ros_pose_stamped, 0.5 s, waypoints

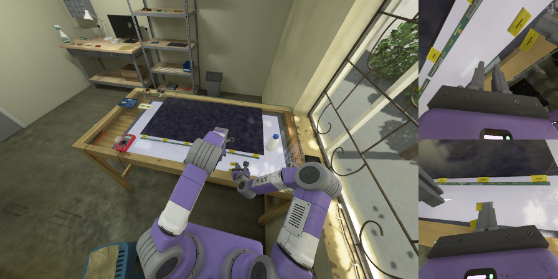R 522 -51 32, 84 22 -50, 26 -97 0, 0. L 537 73 54, 0 0 -100, -84 -55 0, 20. Camera 45 17 809, 63 15 -76, 23 -97 0
right_pose: {position: {x: 0.5219, y: -0.0509, z: 0.0319}, orientation: {x: -0.858, y: -0.115, z: -0.496, w: 0.064}}
right_gripper: {position: 0.0000}
left_pose: {position: {x: 0.5369, y: 0.0726, z: 0.0536}, orientation: {x: -0.880, y: 0.476, z: 0.001, w: 0.001}}
left_gripper: {position: 0.0200}

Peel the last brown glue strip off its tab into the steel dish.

right_pose: {position: {x: 0.5490, y: -0.0430, z: 0.0182}, orientation: {x: -0.858, y: -0.115, z: -0.496, w: 0.064}}
left_pose: {position: {x: 0.5528, y: 0.0014, z: 0.0309}, orientation: {x: -0.787, y: 0.617, z: 0.000, w: -0.001}}
left_gripper: {position: 0.0160}
